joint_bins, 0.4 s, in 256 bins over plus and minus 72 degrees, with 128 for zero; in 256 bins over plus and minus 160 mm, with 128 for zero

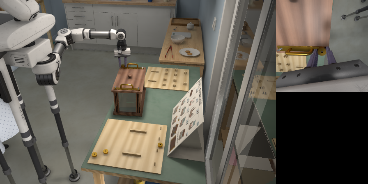R joints -104 105 90 93 75 89 -99, 538 451 220, 0 0 -100, -94 -34 0, 27. Torso joints 650. Base. Camera 966 -986 965, -18 82 -55, 98 21 -1

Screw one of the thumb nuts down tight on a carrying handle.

128 123 124 127 132 133 212 32 128 128 128 128
